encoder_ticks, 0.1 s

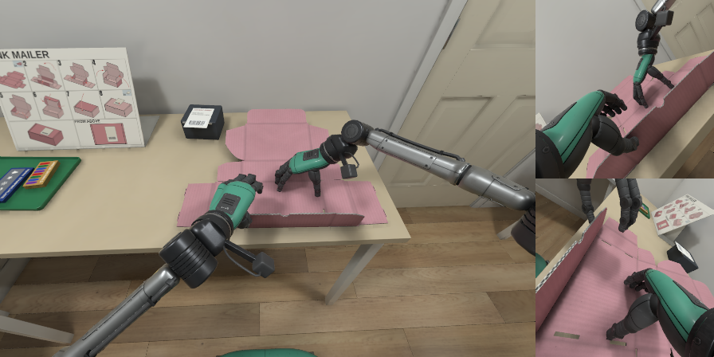R joints 69 40 -76 77 102 -55 -52, 538 -103 796, -4 4 -100, 22 98 3, 92, tips 16 -7 124, 21 99 126, 4 99 125, -12 99 122, -28 100 105. L joints 9 30 -42 131 -14 -54 40, 441 23 860, 46 -17 -87, -81 31 -49, 58, tips 18 -13 124, 21 -86 126, 4 -87 125, -12 -87 122, -28 -89 109. Torso joints 240. Base. Head -2 41. Camera 137 -3 1290, 67 -2 -74, -3 -100 0
2835,2501,1181,2929,3208,1419,1453,92,16,-7,124,21,99,126,4,99,125,-12,99,122,-28,100,105,2149,2395,1575,3540,1889,1435,2502,58,18,-13,124,21,-86,126,4,-87,125,-12,-87,122,-28,-89,109,240,0,0,2048,2027,2510

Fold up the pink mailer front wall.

2830,2489,1175,2908,3210,1412,1440,75,15,3,127,21,96,127,4,97,125,-12,100,122,-28,99,104,2182,2565,1595,3565,2104,1532,2454,62,15,-9,124,21,-87,126,4,-87,125,-12,-87,122,-28,-89,109,239,0,0,2048,2026,2510
